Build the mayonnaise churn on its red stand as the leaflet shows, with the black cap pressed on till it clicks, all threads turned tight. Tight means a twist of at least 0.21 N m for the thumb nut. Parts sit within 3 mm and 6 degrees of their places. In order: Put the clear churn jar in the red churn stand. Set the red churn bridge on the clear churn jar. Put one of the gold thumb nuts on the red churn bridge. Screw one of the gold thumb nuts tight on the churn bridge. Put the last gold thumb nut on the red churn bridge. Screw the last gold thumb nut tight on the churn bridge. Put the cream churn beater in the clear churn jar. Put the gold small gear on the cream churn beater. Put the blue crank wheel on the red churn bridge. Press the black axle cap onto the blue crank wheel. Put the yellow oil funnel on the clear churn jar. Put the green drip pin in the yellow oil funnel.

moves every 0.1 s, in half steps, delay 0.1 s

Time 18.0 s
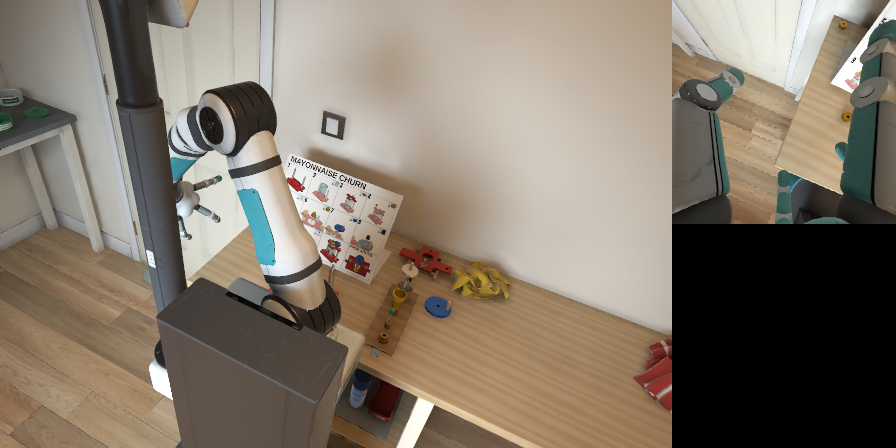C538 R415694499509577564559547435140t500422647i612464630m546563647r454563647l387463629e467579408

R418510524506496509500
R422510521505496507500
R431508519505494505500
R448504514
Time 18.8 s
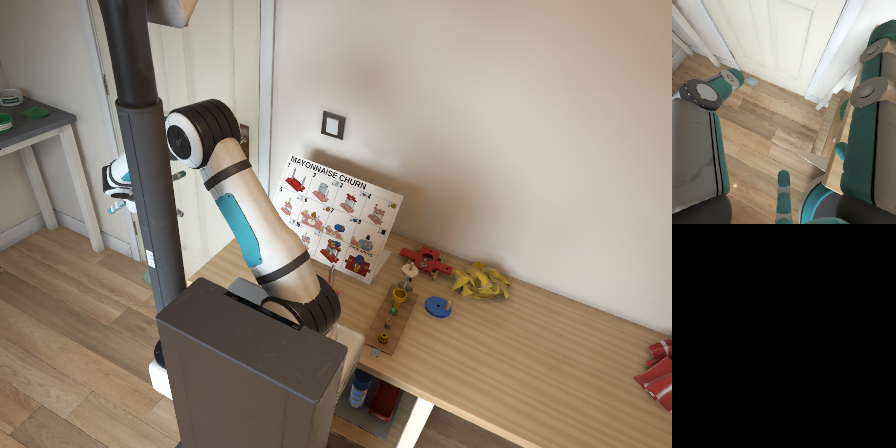C538 R388698507501574568558554440140t500422647i612464630m546563647r454563647l387463629e453590415

hold
Ri501500499r500501500l501501501
Rt500496500i494502504m502503500r498503500l508503506
Rt500492500i484505511m505507500r496507500l517506512
Rt500490500i478507513m506509500r494508500l523507515
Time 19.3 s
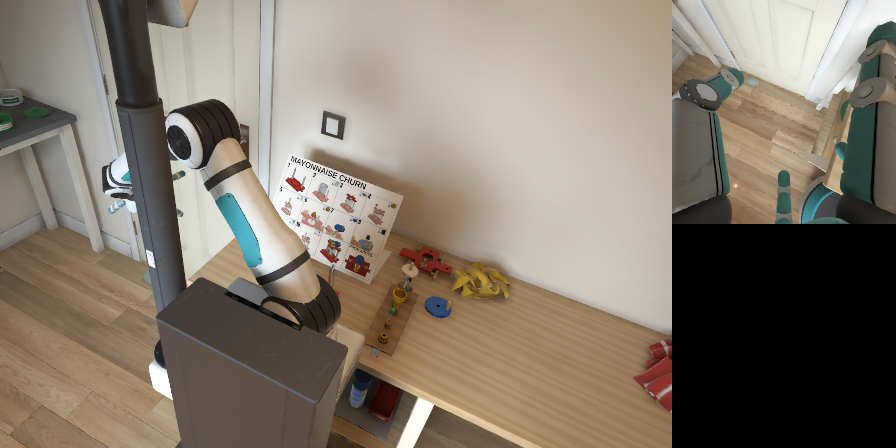C538 R388698507501574568558554440142t500421647i609465632m546564647r453564647l390464631e453590415

Rt500493500i483505509m505507500r495506500l519506512
Rt500496500i490503504m502503500
hold
hold
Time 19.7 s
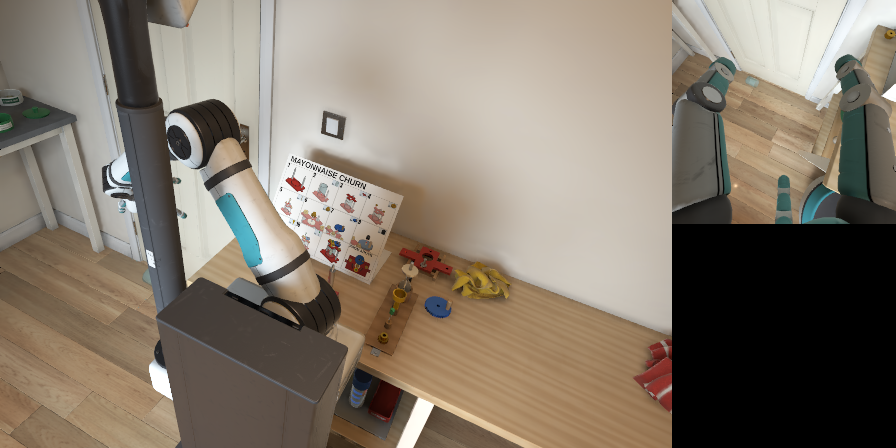C538 R388698507501574568558554440158t500410647i587472647m553573647r447572647l412471646e453590415

Rl501500500
B500501500
B499504500
B498508499
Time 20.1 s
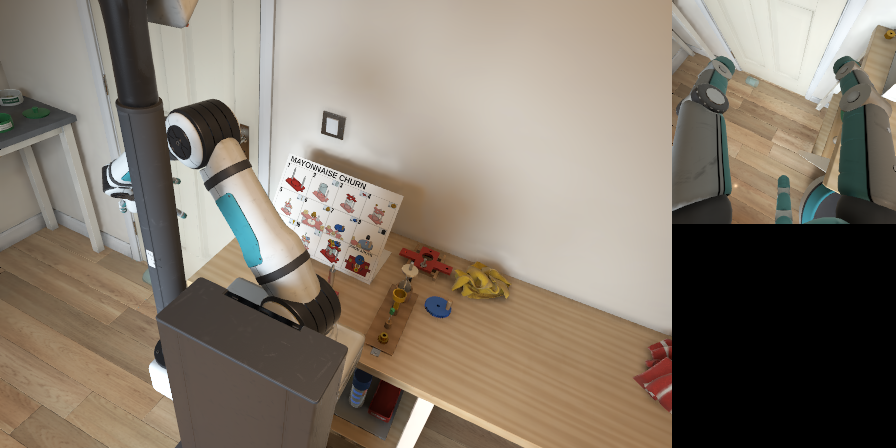C538 R388698507501574568558555440158t500410647i586472647m553573647r447572647l414472647e453590415

B497512498
R500500498 B496516497
B495520497
B495524496
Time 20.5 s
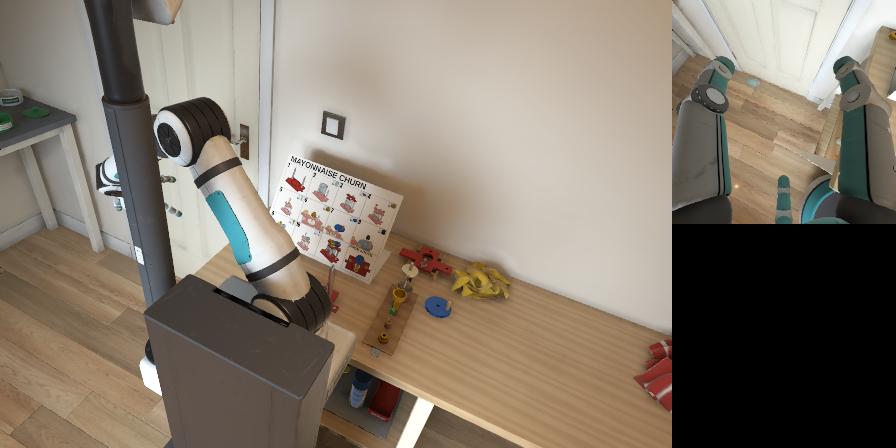C538 R383698509502574568558554439158t500410647i586472647m553573647r447572647l414472647e448591417

B494528496
B493531496
B492534495
B491537494
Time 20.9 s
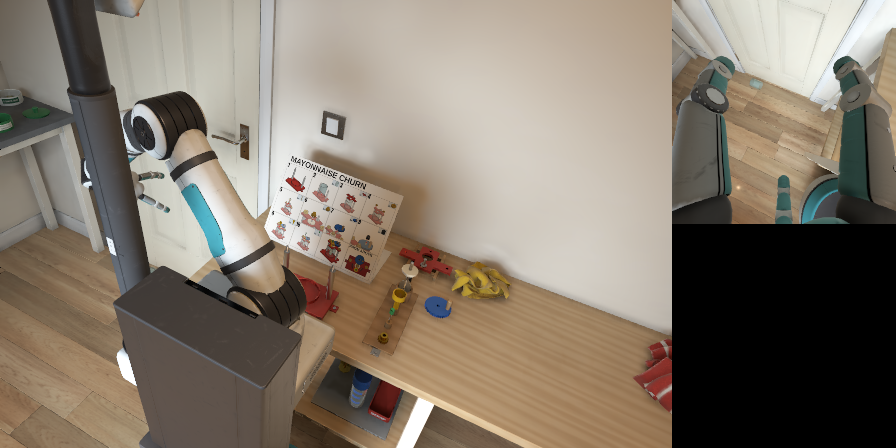C538 R371698514502574568557554439158t500410647i586472647m553573647r447572647l414472647e434591421

B491540494
B490542494
B490544493
B489547493
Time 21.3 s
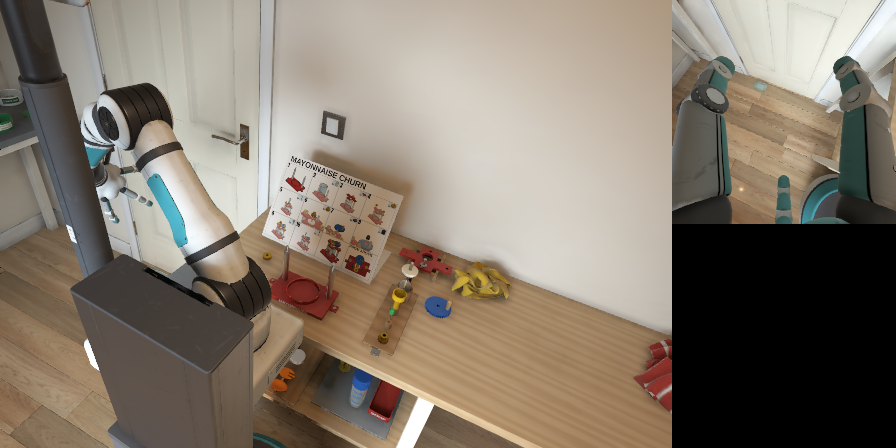C538 R358698520504574568556554438158t500410647i586472647m553573647r447572647l414472647e421591425

B489549493
B489550492
B489550492
B488550492
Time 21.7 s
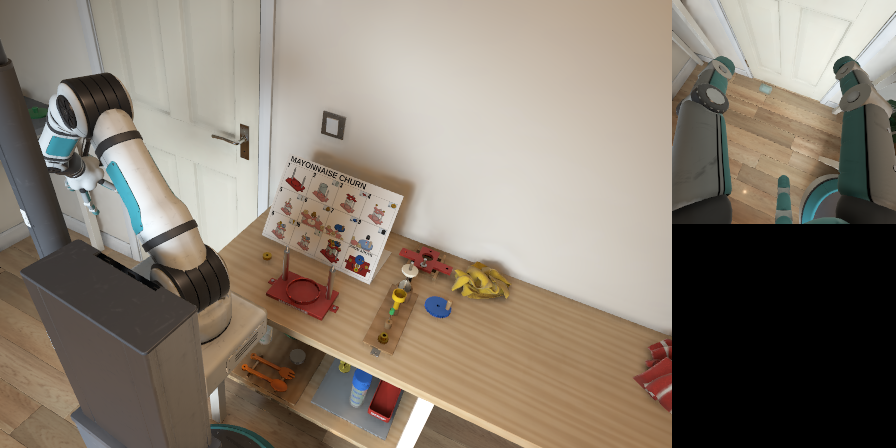C538 R338698529505574567555554436158t500410647i586472647m553573647r447572647l414472647e397590433

B488551493
B488551493
B489551492
B489550492
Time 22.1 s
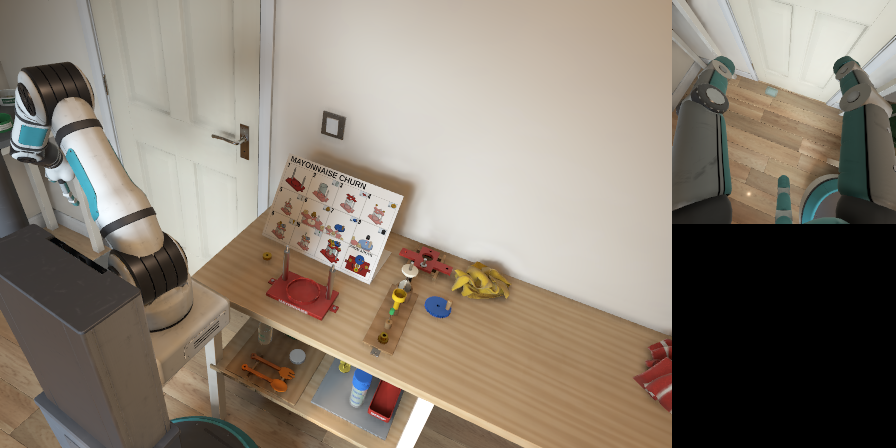C538 R322698537507574567553554435158t500410647i586472647m553573647r447572647l414472647e382590439

B489549493
B489547493
B489545493
B490543493
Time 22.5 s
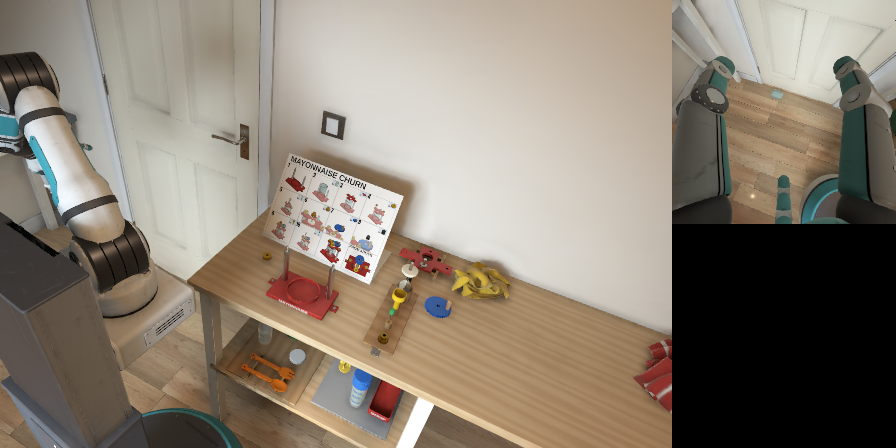C538 R304698546508574567552554434158t500410647i586472647m553573647r447572647l414472647e358590448

B491541494
B491538494
B492536495
B492533495
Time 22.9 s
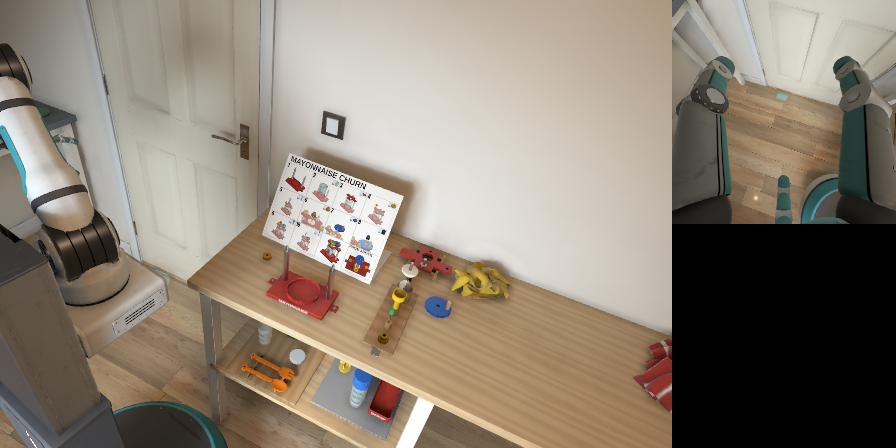C538 R290698554510574567550554433158t500410647i586472647m553573647r447572647l414472647e343590454

B493529496
B494525496
B495521497
B496518497
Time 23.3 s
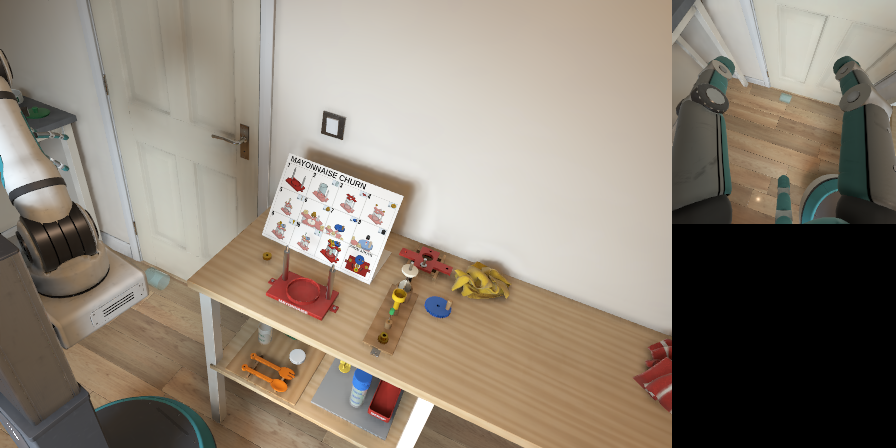C538 R281698559510574567550554432158t500410647i586472647m553573647r447572647l414472647e333590459

B497514498
B498510499
B499505499
B500503499
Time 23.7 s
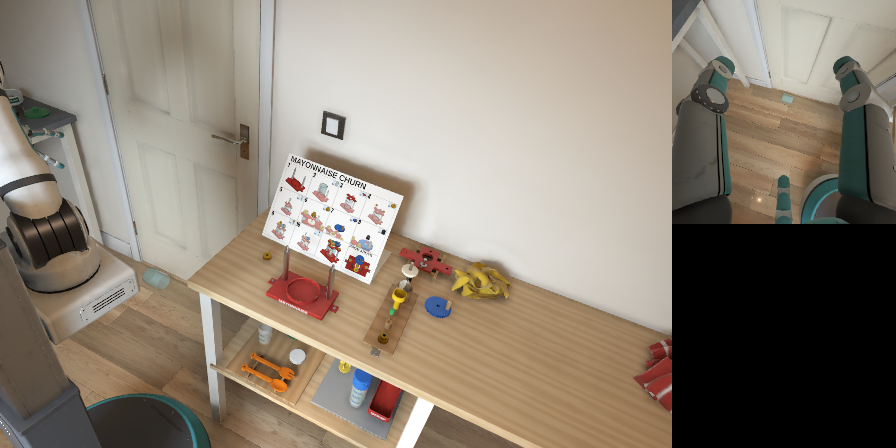C538 R277698561511574567549554432158t500410647i586472647m553573647r447572647l414472647e329590460

B503507498
B506516496
B510527493
B513536491
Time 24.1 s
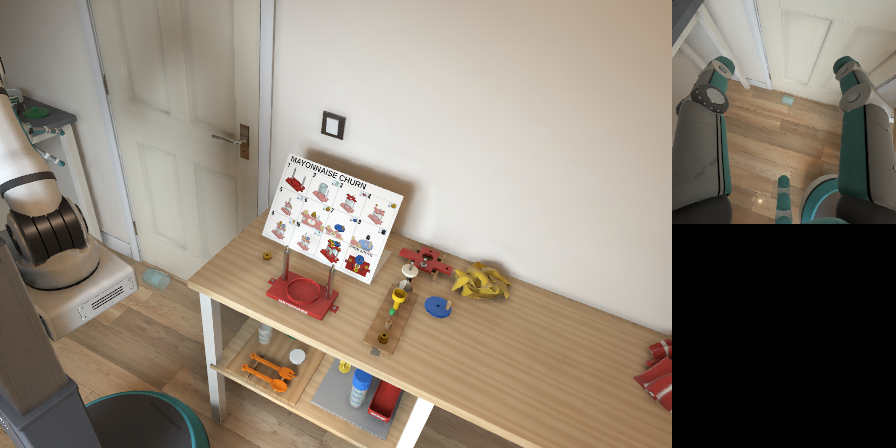C538 R276698567511573567549555432158t500410647i586472647m553573647r447572647l414472647e325591467

B516544489
B519551487
B521557485
B523560484
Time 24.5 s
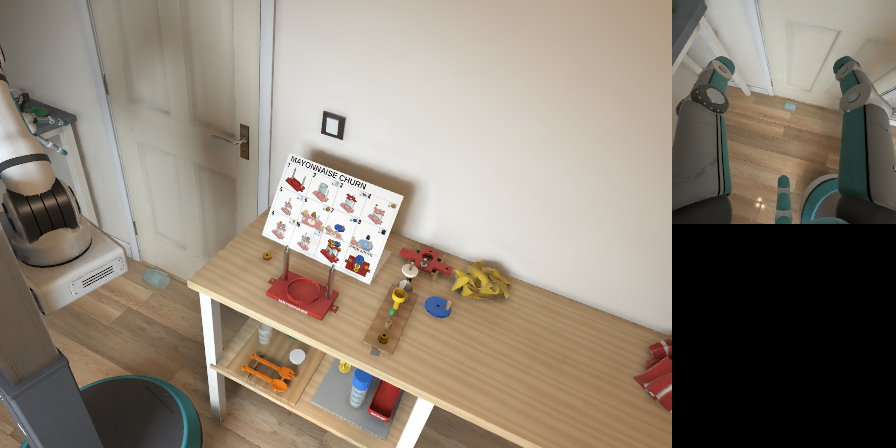C538 R269698589514574566546555430158t500410647i586472647m553573647r447572647l414472647e315591486

B524563483
B524564483
B524563484
B523561484
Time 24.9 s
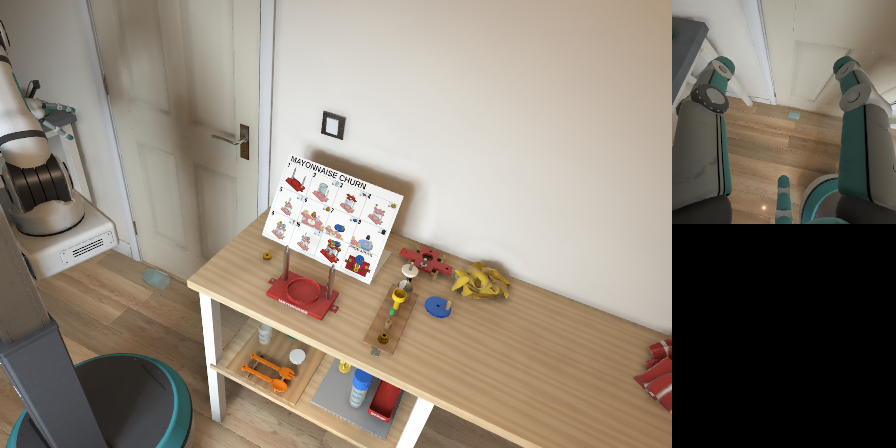C538 R261698618517574565542554428158t500410647i586472647m553573647r447572647l414472647e302590513

B522557485
B520552486
B517546488
B514538490
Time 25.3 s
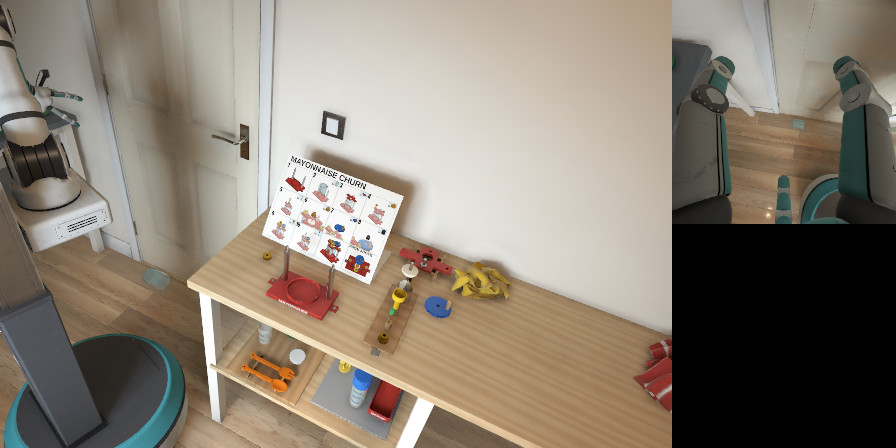C538 R257698642520574565539554426158t500410647i586472647m553573647r447572647l414472647e293590535

B511529492
B507520495
B503511497
hold
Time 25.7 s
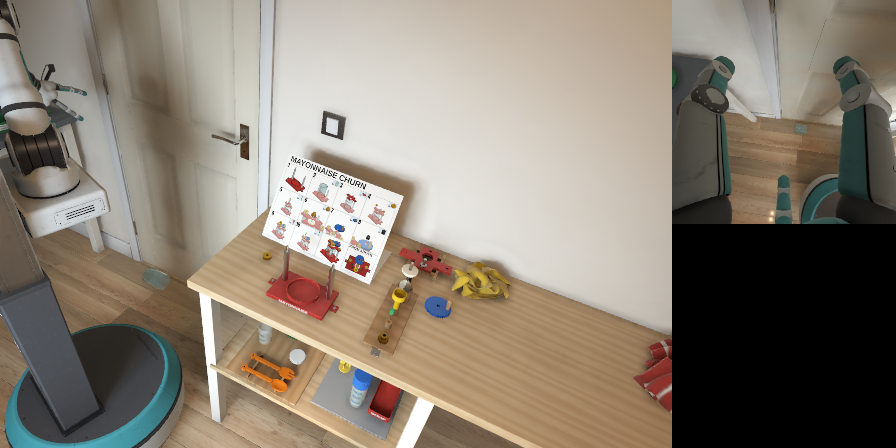C538 R255698652521574564538554425158t500410647i586472647m553573647r447572647l414472647e290590544

hold
hold
hold
hold
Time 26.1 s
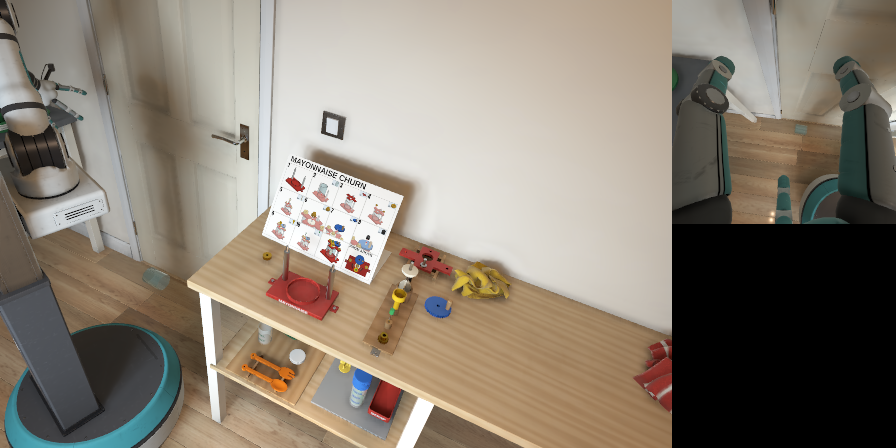C538 R255698651521574564538555425158t500410647i586472647m553573647r447572647l414472647e290590544

hold
R503504496e498510502
R503514496e498518502
R502522498e497528504
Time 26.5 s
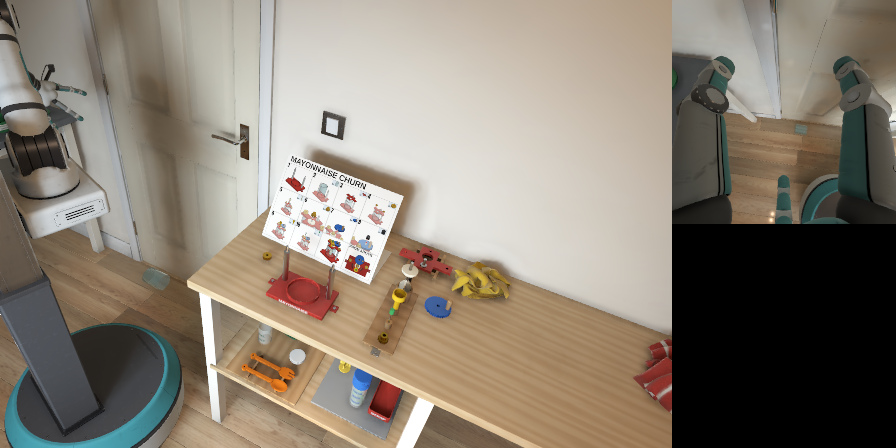C538 R255700651521574564538554425158t500410647i586472647m553573647r447572647l414472647e289592544

R500526498e498534502
R500534498e498540502
R502540498e497544504
R502546498e497548505
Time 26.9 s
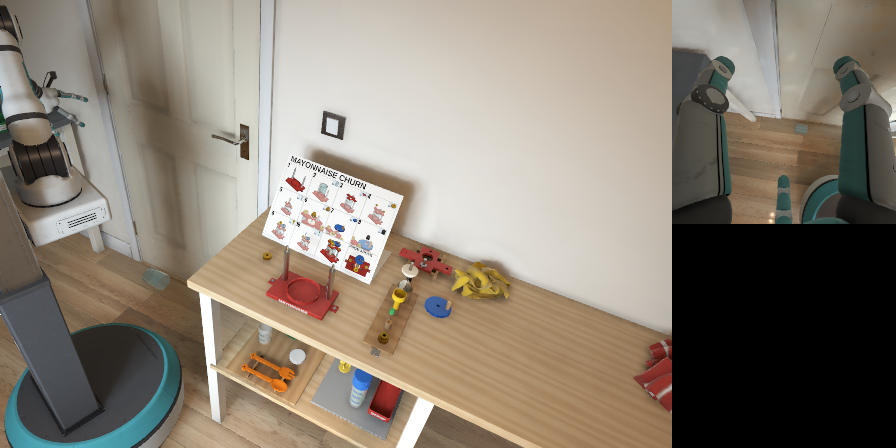C538 R255707652521574564538554425158t500410647i586472647m553573647r447572647l414472647e289600545

R502550498e495550505
R500548498e495548505
R500540498e497544504
R500538498e498544502
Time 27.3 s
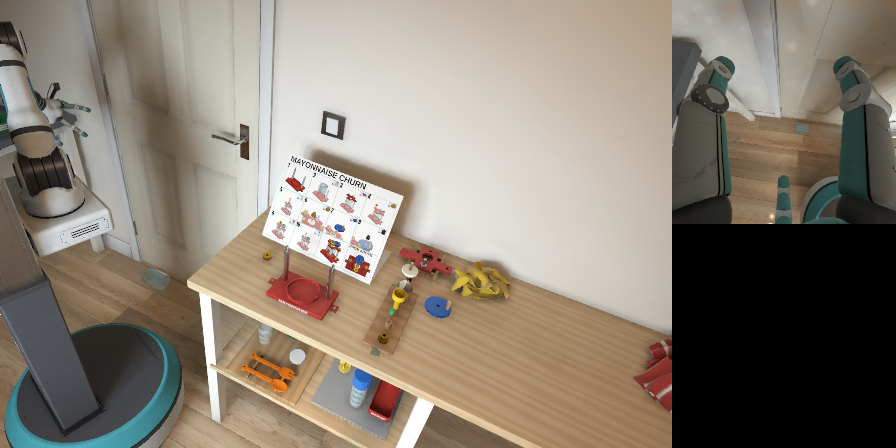C538 R255718652521574564538554425158t500410647i586472647m553573647r447572647l414472647e289609545

R502538498e498544502
R502538498e498544502
R502538498e498544502
R500540498e498546502
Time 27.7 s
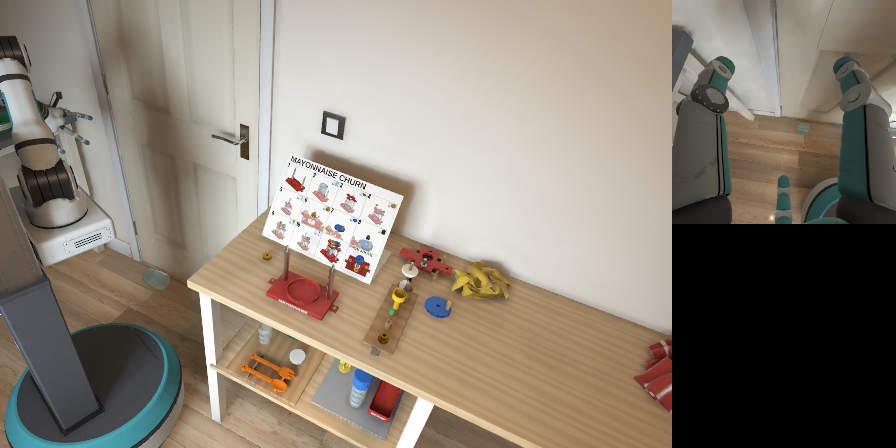C538 R255725652521574564538554425158t500410647i586472647m553573647r447572647l414472647e289616545

R500542498e497546504
R500540498e497544504
R502538498e498542502
R502538498e498544502
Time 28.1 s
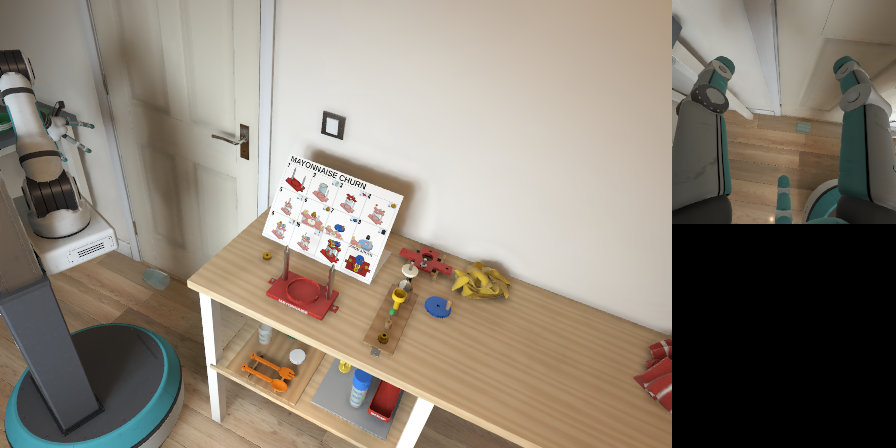C538 R255735652521574564538554425158t500410647i586472647m553573647r447572647l414472647e289625545

R500538498e498544502
R500536498e498544502
R500540498e498544502
R502540498e498544502
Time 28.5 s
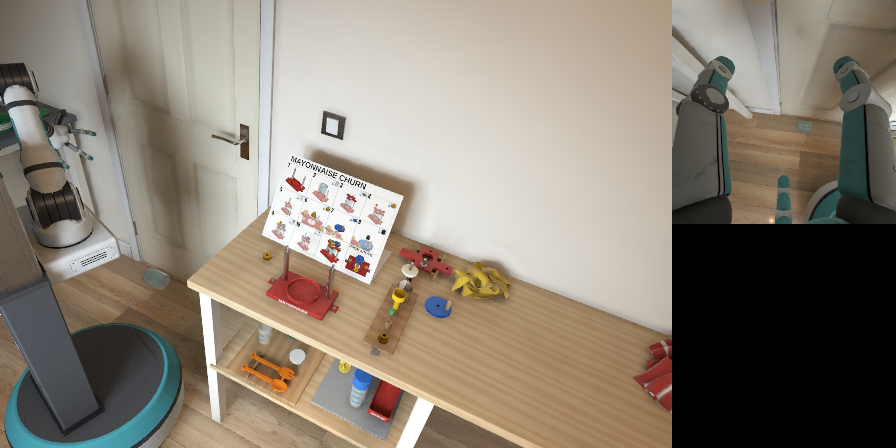C538 R255744652521574564538555425158t500410647i586472647m553573647r447572647l414472647e289636545

R502538498e498544502
R502540498e498544502
R500540498e498544502
R500540498e497546504
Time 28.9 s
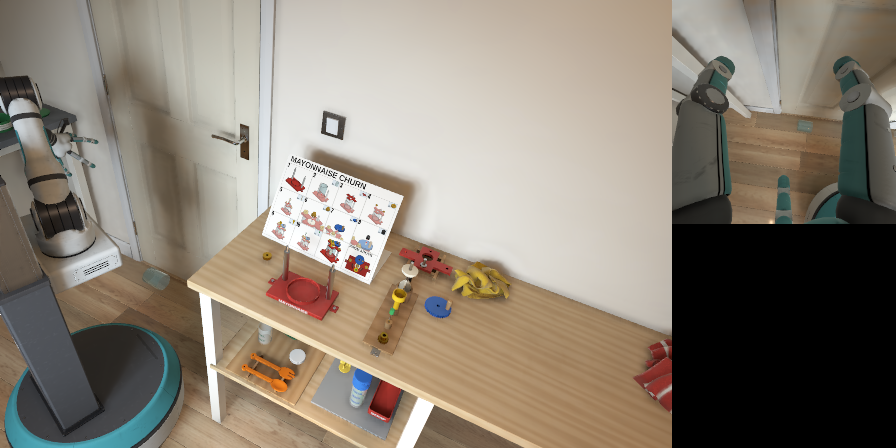C538 R255752652521574564538554425158t500410647i586472647m553573647r447572647l414472647e289643545

R500536498e498544502
R502538498e498544502
R502540498e498544502
R500540498e497546504
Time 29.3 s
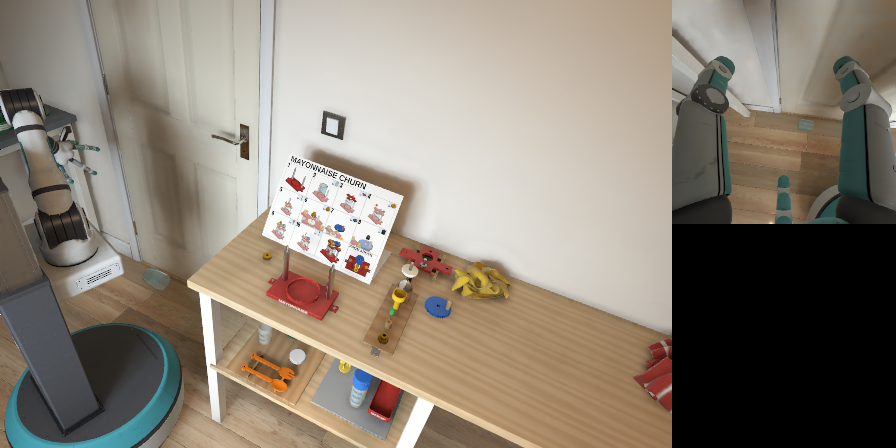C538 R255762652521574564538554425158t500410647i586472647m553573647r447572647l414472647e289654545

R500540498e497546504
R500540500e497546504
R502540498e498544502
R502540498e498544502
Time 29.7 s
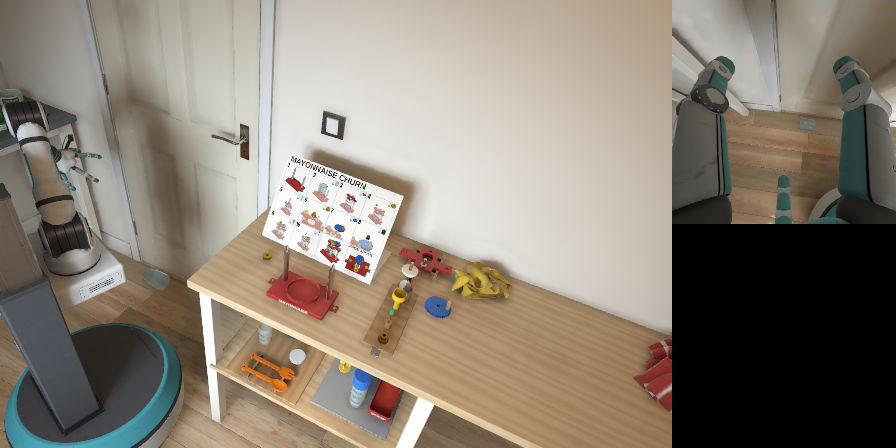C538 R255771652521574564538554425158t500410647i586472647m553573647r447572647l414472647e289663545

R500540498e498544502
R500538500e498544502
R500534498e500542500
R502530498e500540498
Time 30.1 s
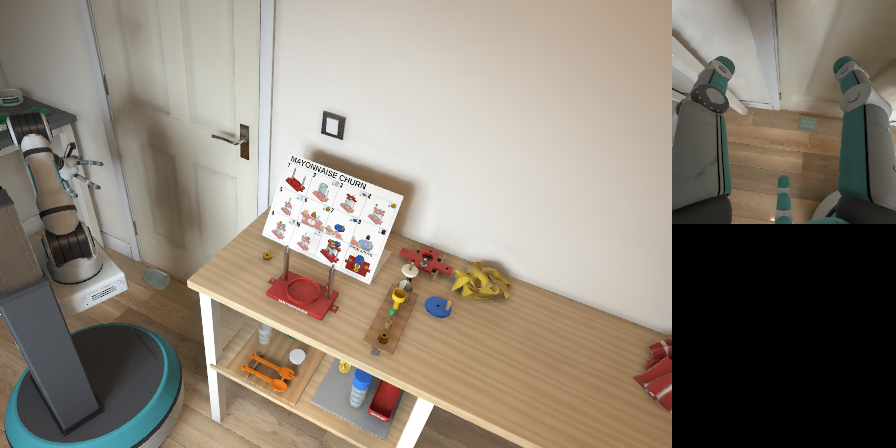C538 R255780652521574564538554425158t500410647i586472647m553573647r447572647l414472647e289672545

R500524498e500534498
R500516500e500524500
R500508498e498514502
hold
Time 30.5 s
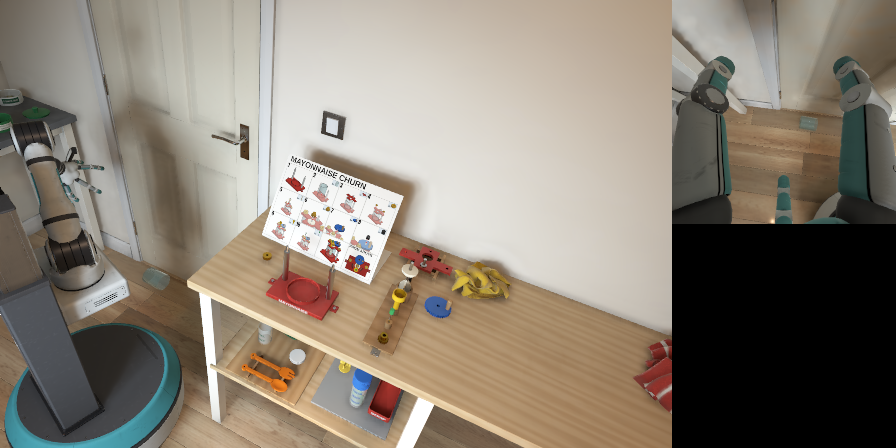C538 R255784652521574564538554425158t500410647i586472647m553573647r447572647l414472647e289677544

hold
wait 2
R502502500
R502508500e497512504
R500516498e498520502
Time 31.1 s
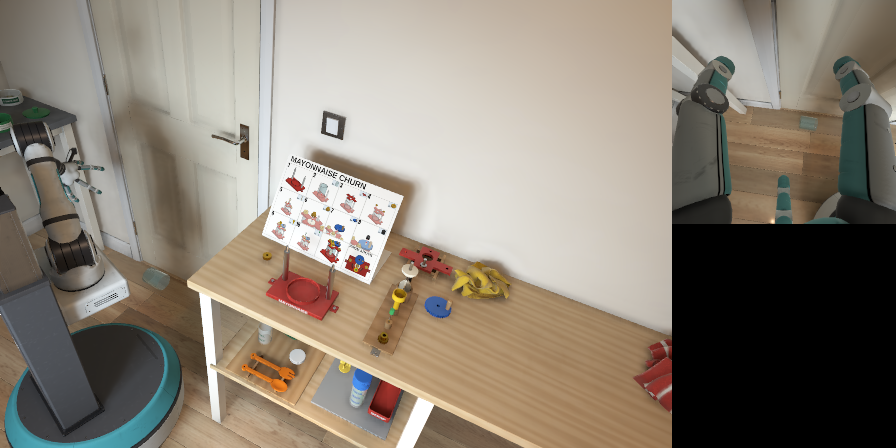C538 R255784652521574564538554425158t500410647i586472647m553573647r447572647l414472647e289677545

R500524498e498528502
R500528498e498534502
R502536498e498540502
R502542498e497546504
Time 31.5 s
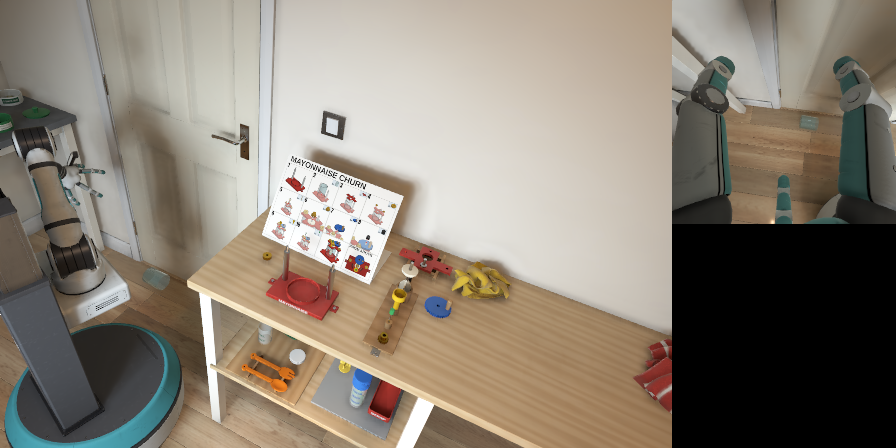C538 R255790652521574564538554425158t500410647i586472647m553573647r447572647l414472647e289684545

R500548500e497548505
R500548500e495548505
R500542498e497546504
R500540498e498544502
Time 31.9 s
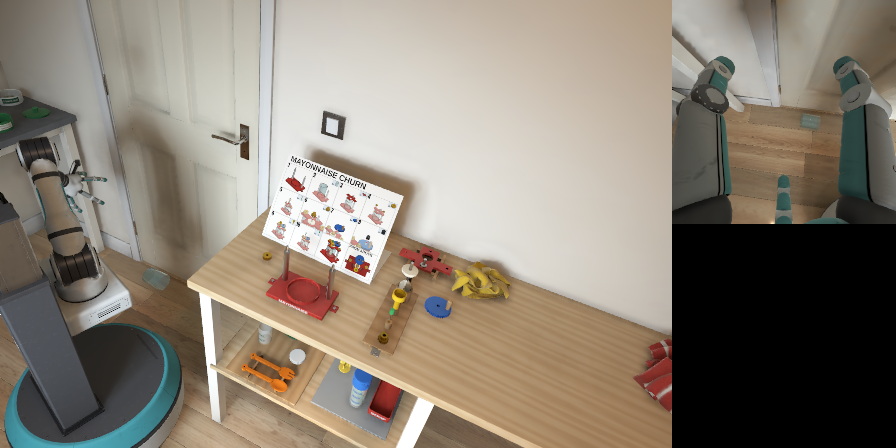C538 R255801652521574564538554425158t500410647i586472647m553573647r447572647l414472647e289694545

R500540498e498544502
R502542498e497544504
R502538498e500542502
R500538500e498544502
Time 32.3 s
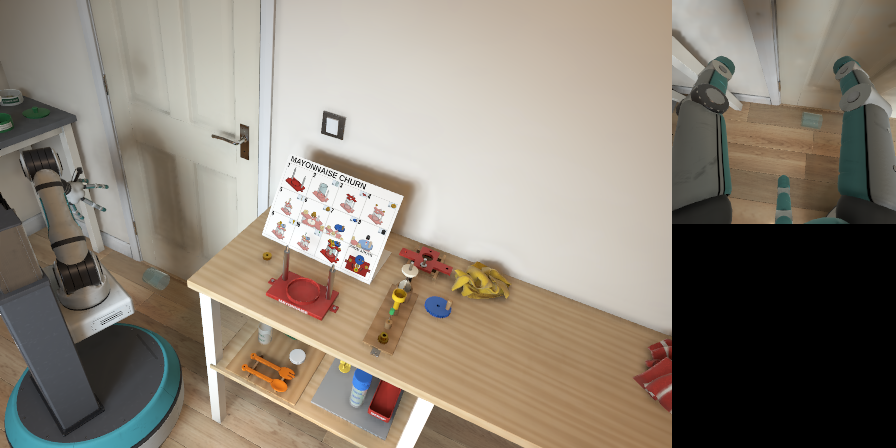C538 R255810651521574564538554425158t500410647i586472647m553573647r447572647l414472647e289702545

R500538500e498544502
R500538498e500542502
R502536498e500542500
R500540498e500544502
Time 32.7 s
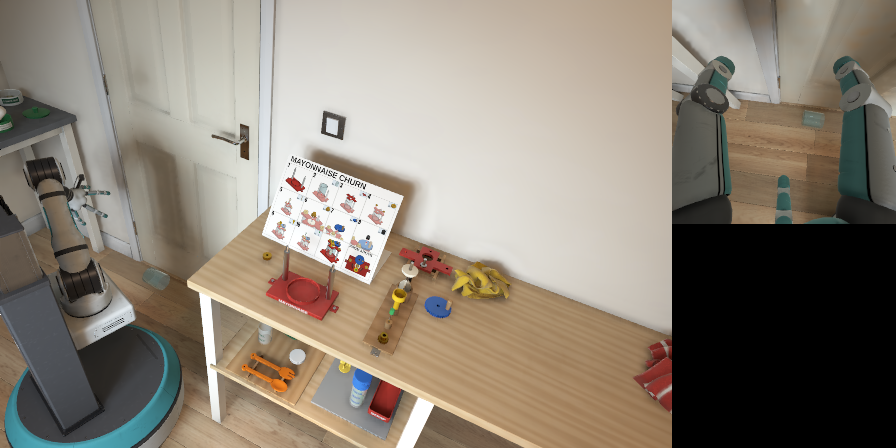C538 R255817652521574564538554425158t500410647i586472647m553573647r447572647l414472647e289709545

R500540500e498544502
R500538500e498544502
R502540498e498544502
R502540498e498544502
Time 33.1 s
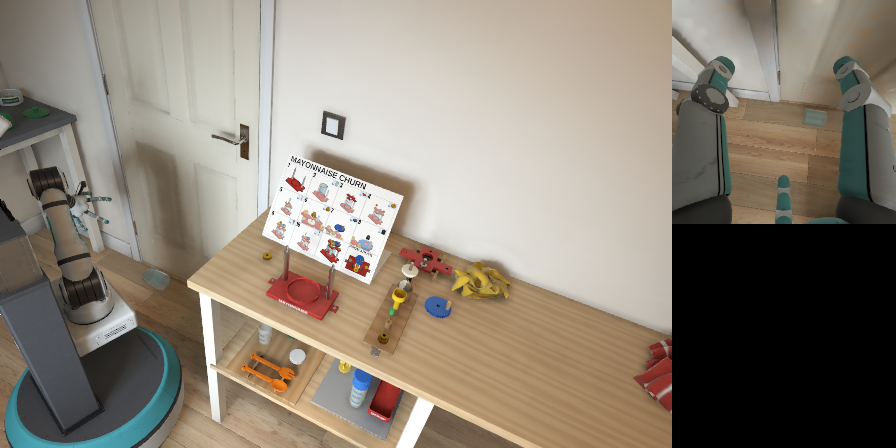C538 R255827652521574564538554425158t500410647i586472647m553573647r447572647l414472647e289720545

R500538500e498544502
R500540500e498544502
R500540498e498544502
R500542498e498544502
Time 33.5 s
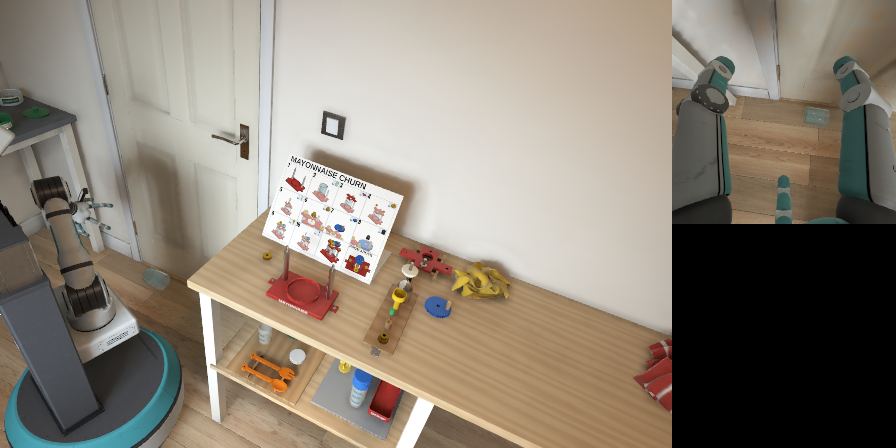C538 R255836652521574564538554425158t500410647i586472647m553573647r447572647l414472647e289729545

R500538498e498544502
R500540500e500544502
R500540500e500544502
R502540498e500544502
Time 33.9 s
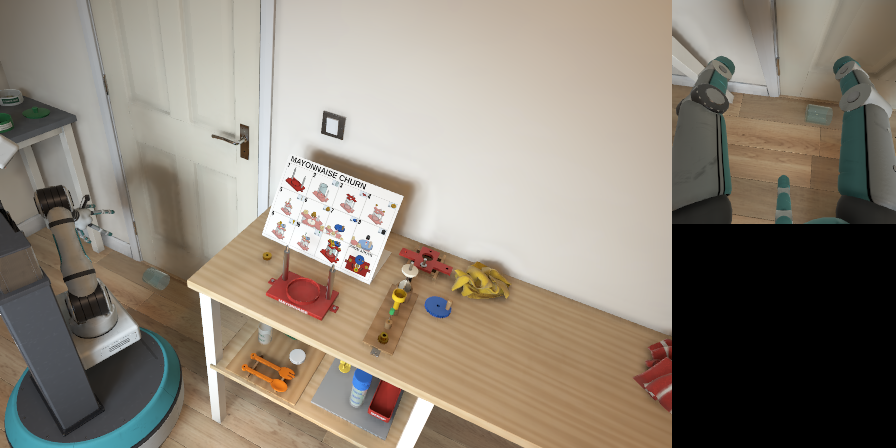C538 R255845652521574564538554425158t500410647i586472647m553573647r447572647l414472647e289738545

R502538498e500542500
R500540500e498544502
R500542500e497544504
R500538498e498542502
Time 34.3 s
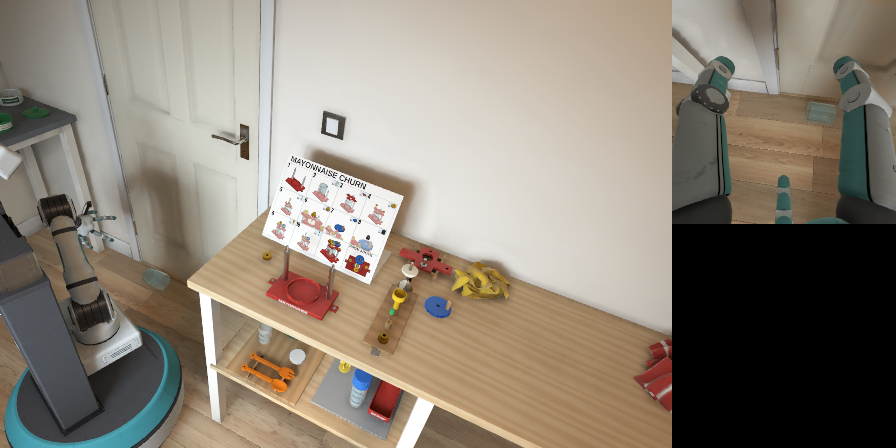C538 R255853652521574564538554425158t500410647i586472647m553573647r447572647l414472647e289745545

R500536498e500542500
R500538500e500544500
R500540500e500544502
R500536500e500542500
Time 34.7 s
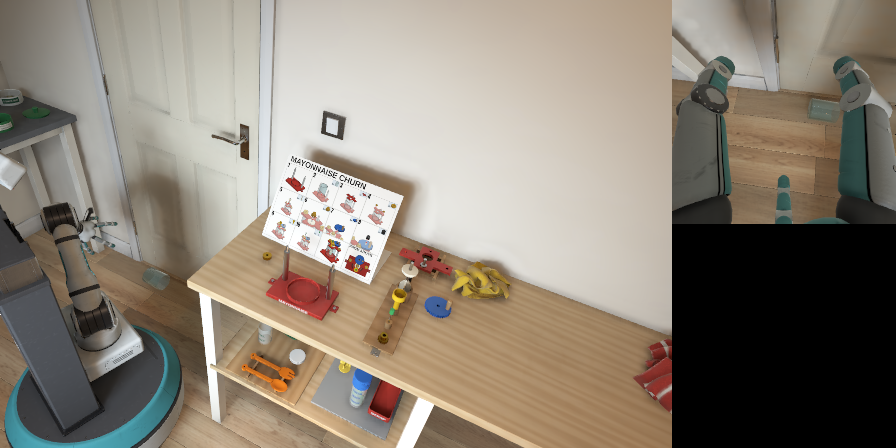C538 R255862651521574564538554425158t500410647i586472647m553573647r447572647l414472647e289754545

R500530498e500540498
R502524498e502532498
R502516498e500522500
R500508500e498512502
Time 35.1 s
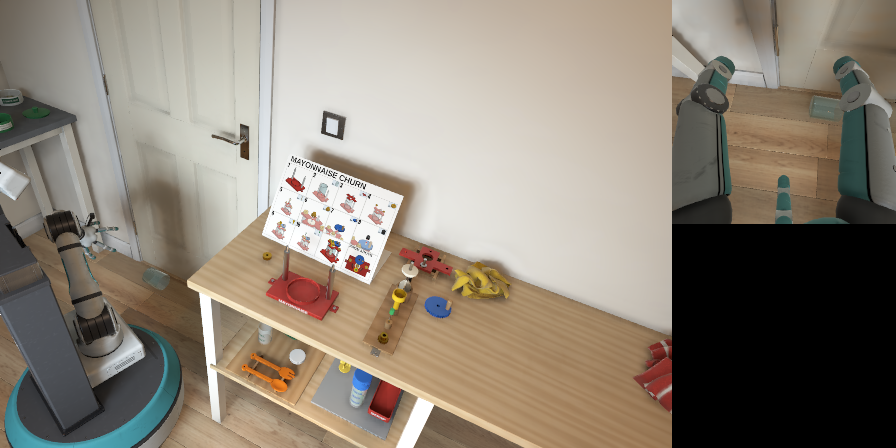C538 R255869651521574564538554425158t500410647i586472647m553573647r447572647l414472647e289762545

hold
hold
hold
R518504493496510509500t500502500i498501500m499499500r501499500l502501500
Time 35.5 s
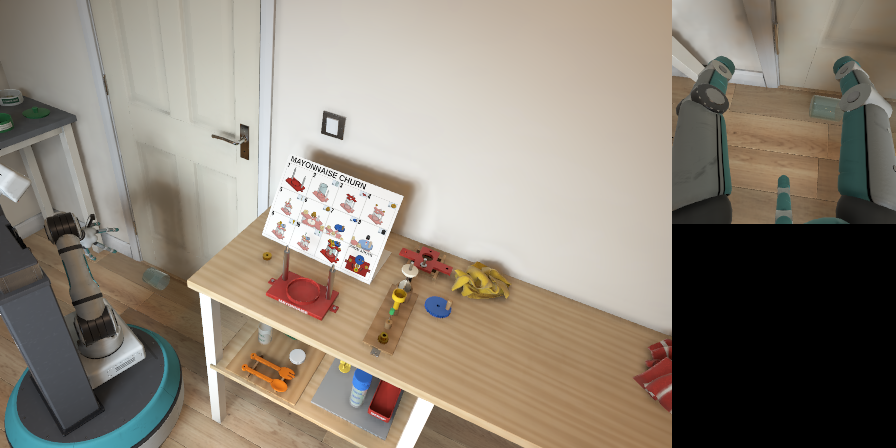C538 R255870651521574564538554425158t500410647i586472647m553573647r447572647l414472647e289763545

R535510487494522519500t500505500i495502500m497496500r503496500l505502500
R550518483491536533500t500504501i494502502m496495502r504495502l506502502
R558526485488548542500t500500499i500500499m500500499r500500499l500500499
R562530488487556546500t500501500i501500500m501500500r500501500l499500500
